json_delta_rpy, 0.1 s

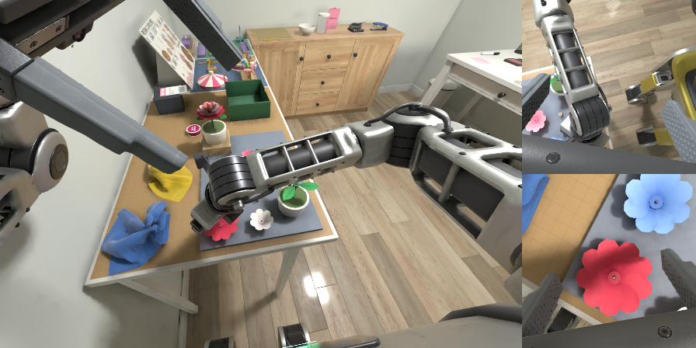R 367 61 76, 30 27 -91, 68 -74 0, 98. L 268 12 419, -13 -63 -76, -91 38 -17, 110. Base. Camera 117 -12 494, 65 -10 -76, -15 -99 0

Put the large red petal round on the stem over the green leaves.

{"right": {"position": {"x": 1.2, "y": -0.2, "z": -5.1}}}
